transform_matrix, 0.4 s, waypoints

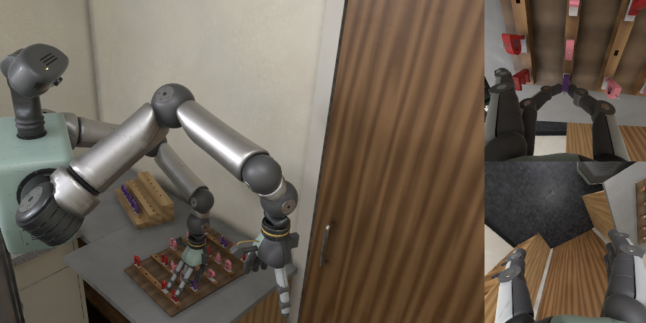R 501 -453 1296, 0 0 -100, 0 100 0, 126, tips 0 -75 145, 23 74 147, 0 74 147, -23 74 147. L 478 13 931, -6 -1 -100, 94 35 -6, 5, tips 0 12 145, 23 -89 140, 0 -11 146, -23 -90 139. Base. Camera 101 -1130 2006, 38 81 -45, 92 -40 5
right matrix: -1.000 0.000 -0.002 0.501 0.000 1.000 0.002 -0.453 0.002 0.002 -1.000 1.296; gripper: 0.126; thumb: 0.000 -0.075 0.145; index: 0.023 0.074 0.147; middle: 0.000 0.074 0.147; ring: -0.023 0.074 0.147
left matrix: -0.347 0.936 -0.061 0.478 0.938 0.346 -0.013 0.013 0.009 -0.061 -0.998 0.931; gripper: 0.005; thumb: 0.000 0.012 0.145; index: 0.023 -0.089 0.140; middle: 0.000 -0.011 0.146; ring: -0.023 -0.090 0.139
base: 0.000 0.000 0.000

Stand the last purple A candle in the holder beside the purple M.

right matrix: -1.000 0.000 -0.002 0.501 0.000 1.000 0.001 -0.453 0.002 0.001 -1.000 1.296
left matrix: -0.346 0.936 -0.061 0.477 0.938 0.346 -0.013 0.021 0.009 -0.062 -0.998 0.978; gripper: 0.000; thumb: 0.000 0.002 0.141; index: 0.023 -0.090 0.140; middle: 0.000 0.003 0.140; ring: -0.023 -0.090 0.138
